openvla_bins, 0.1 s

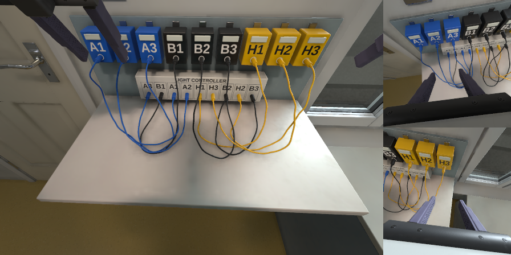R 364 -129 312, 2 24 97, 100 3 -3, 70. L -177 -146 327, 2 23 97, 100 3 -3, 70. Base. Camera 407, 0 -69 -73

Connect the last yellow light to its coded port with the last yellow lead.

done
